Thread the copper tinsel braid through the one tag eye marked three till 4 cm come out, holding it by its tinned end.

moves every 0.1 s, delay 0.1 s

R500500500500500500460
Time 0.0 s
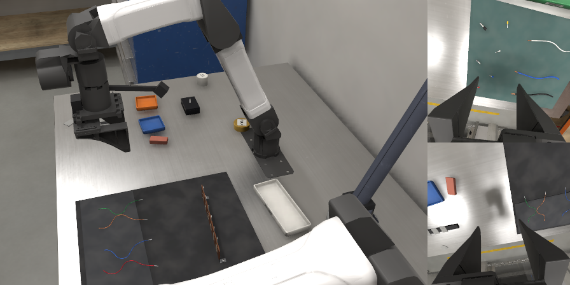C538 R450649445503600500528499404075 L492652303501600501528501404075

R503504492500501503460
R507510479499503509464
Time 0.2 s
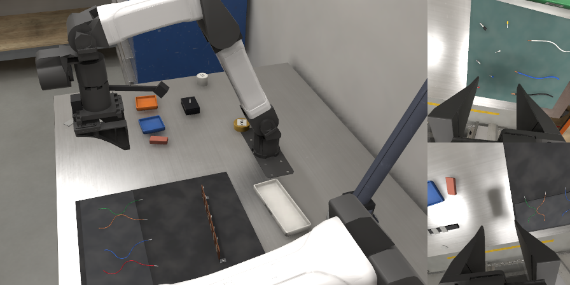C538 R450649445503600500528499404049 L492652303501600501528501404075

R512515467498504514500
R514517459498505518500
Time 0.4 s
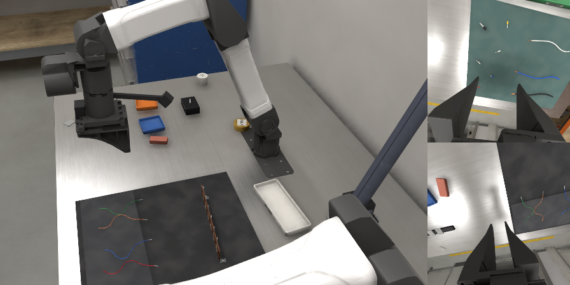C538 R452652440496600500526501403024 L492652303501600501528501404075

R515519456498506519500
R515520457497507519500
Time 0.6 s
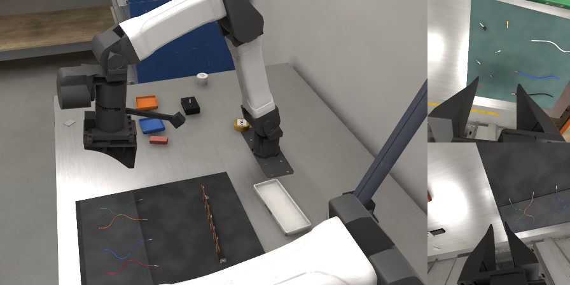C538 R454655433487599499524502403024 L492652303501600501528501404075

R516521459497507518500
R517519461498506518500
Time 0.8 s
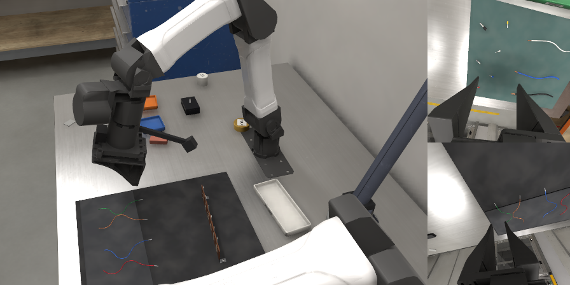C538 R457661422471596497518502402024 L492652303501600501528501404075

R512520470499504513500
R505523483500503507500
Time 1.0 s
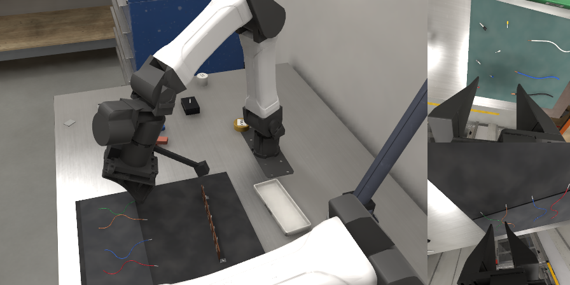C538 R461665415461592497514503401024 L492652303501600501528501404075

R500520493
hold
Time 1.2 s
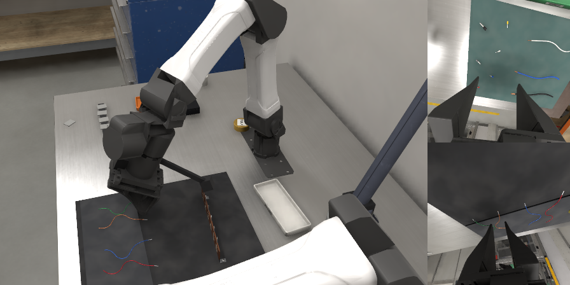C538 R461669412457590497512503401024 L492652303501600501528501404075

hold
hold
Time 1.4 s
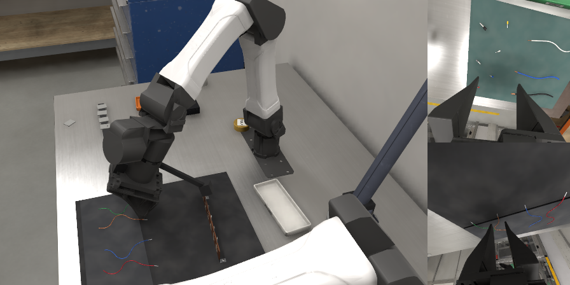C538 R461670411457590497512503401024 L492652303501600501528501404075

R499509503501500499489
R496513504501500498500
R496514503
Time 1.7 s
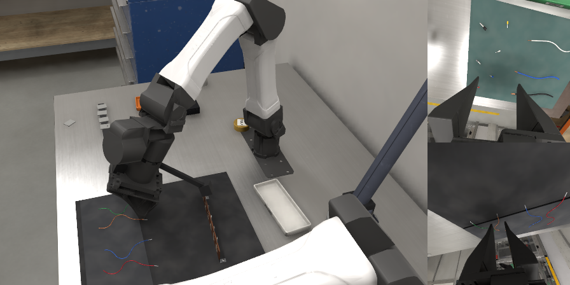C538 R460670411457590497512503401013 L492652303501600501528501404075

R497513502
R499511501
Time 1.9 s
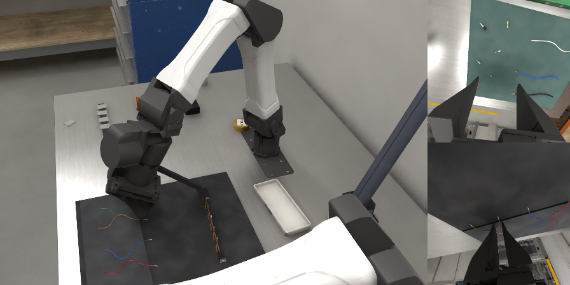C538 R459672412458591498512503401013 L492652303501600501528501404075

R500510501500500499500
R500508501
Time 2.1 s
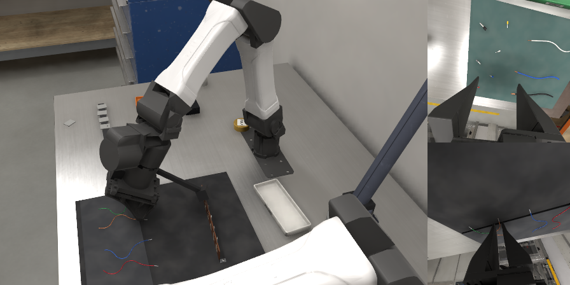C538 R459674412458591498512503401013 L492652303501600501528501404075

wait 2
R500505501
R500503500500500500497
hold
